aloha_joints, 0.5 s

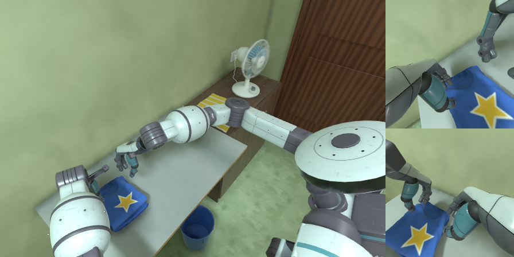R joints 120 15 -75 91 53 -83 82, 827 176 171, 1 26 -97, 100 -7 -1, 38, tips 21 29 153, 30 87 155, 6 87 154. L joints 132 51 -97 81 93 -64 19, 876 314 117, -20 -6 -98, -95 24 18, 38, tips 21 -29 153, 30 -87 154, 6 -88 154. Torso joints 326. Camera 267 518 970, 40 -61 -69, -84 -54 0
[2.311, 0.898, -1.687, 1.421, 1.623, -1.111, 0.323, 0.32, 0.021, -0.029, 0.153, 0.030, -0.087, 0.154, 0.006, -0.088, 0.154, 2.099, 0.256, -1.315, 1.580, 0.931, -1.444, 1.429, 0.32, 0.021, 0.029, 0.153, 0.030, 0.087, 0.155, 0.006, 0.087, 0.154, 0.326]

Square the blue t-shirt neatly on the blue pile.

[2.287, 0.867, -1.695, 1.407, 1.590, -1.102, 0.340, 0.32, 0.021, -0.030, 0.153, 0.030, -0.087, 0.154, 0.006, -0.088, 0.154, 2.098, 0.256, -1.315, 1.580, 0.931, -1.443, 1.429, 0.32, 0.021, 0.029, 0.153, 0.030, 0.087, 0.155, 0.006, 0.088, 0.155, 0.326]
